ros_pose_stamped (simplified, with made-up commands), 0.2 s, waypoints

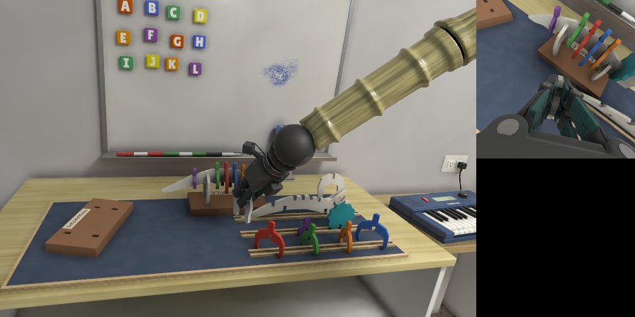R 838 -129 114, 64 6 -77, 10 -100 0, 8. Base. Camera 186 316 485, 79 -51 -33, -52 -85 8
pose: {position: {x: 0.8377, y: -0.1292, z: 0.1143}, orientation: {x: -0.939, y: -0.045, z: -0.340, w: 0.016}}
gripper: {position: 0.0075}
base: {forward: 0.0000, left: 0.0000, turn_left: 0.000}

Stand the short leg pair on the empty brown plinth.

pose: {position: {x: 0.9265, y: -0.0083, z: 0.1419}, orientation: {x: -0.916, y: -0.212, z: -0.333, w: 0.076}}
gripper: {position: 0.0002}
base: {forward: -0.0005, left: 0.0000, turn_left: 0.000}
